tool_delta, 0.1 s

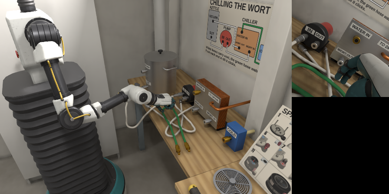R 75 623 922, 23 94 27, 89 -31 33, 30, tips 15 24 124, 23 70 125, 6 69 125, -10 40 66, -22 39 60. Base. Camera 726, -3 51 86, 100 5 0

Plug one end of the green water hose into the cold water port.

R500500500500500500499t500500500i500501500m500500500r500500500l500500499 B490482515
